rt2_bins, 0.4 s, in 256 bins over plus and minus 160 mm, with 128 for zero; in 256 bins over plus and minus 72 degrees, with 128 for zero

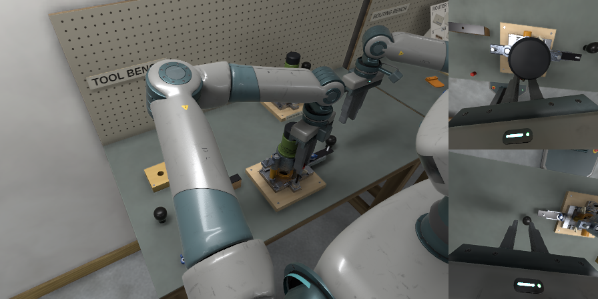R 497 -418 147, 0 0 -100, 0 100 0, 31. L 417 -159 136, 0 0 -100, 25 -97 0, 21. Base. Camera 38 309 761, 61 -34 -71, -49 -87 0

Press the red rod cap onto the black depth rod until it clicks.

0 128 128 128 128 128 128 194 128 128 130 128 128 128 190 128 128 128
